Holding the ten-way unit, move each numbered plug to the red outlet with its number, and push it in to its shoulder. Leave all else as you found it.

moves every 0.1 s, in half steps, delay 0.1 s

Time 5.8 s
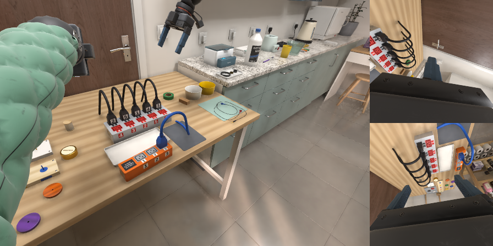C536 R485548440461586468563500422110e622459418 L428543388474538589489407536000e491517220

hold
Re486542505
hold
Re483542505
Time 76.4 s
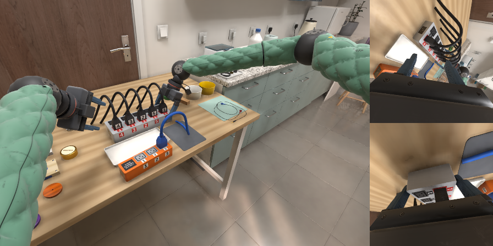C536 R477620437461587469561500421110e617534419 L434586375518568571516427566070e485545224

R528446518500502500500
R538426519
R546416514
R555416505
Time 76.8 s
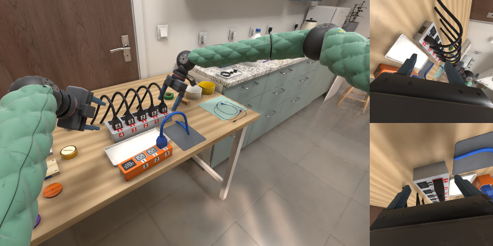C536 R485607441460587470560500420110e625527419 L435586375518568571516427566070e485545223

R557420498
R557422496
R548436495 L502496496
R535454496
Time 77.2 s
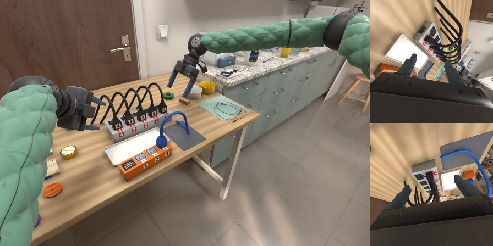C536 R496591440460587470561500420110e637519416 L435586375518568571516427566070e486545224

R520472498
hold
hold
hold
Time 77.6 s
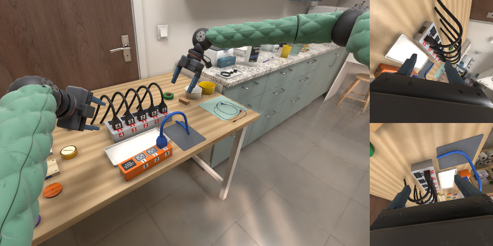C536 R498589440460587469561500420110e639517415 L434586375518568571516427566070e486545224

hold
hold
R503494497
R503494494 L503496497
hold
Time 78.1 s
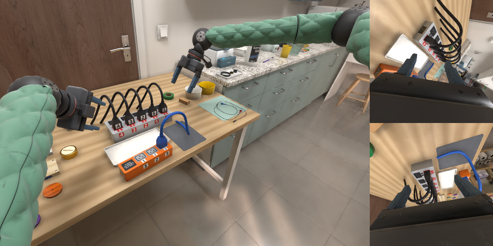C536 R498588440460587469561500420110e639517415 L434586375518568571516427566070e486545224

hold
hold
hold
hold
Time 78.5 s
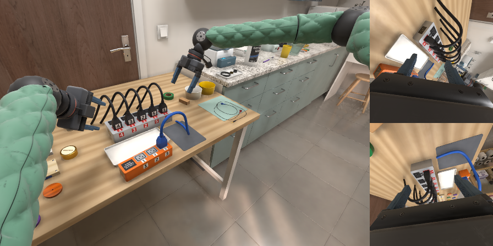C536 R498588440460587469561500420110e639517415 L434586375518568571516427566070e486545224

hold
hold
hold
hold
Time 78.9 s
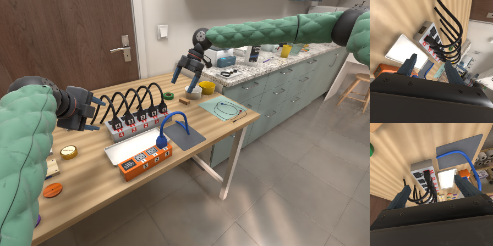C536 R498588440460587469561500420110e639517415 L434586375518568571516427566070e486545224

done
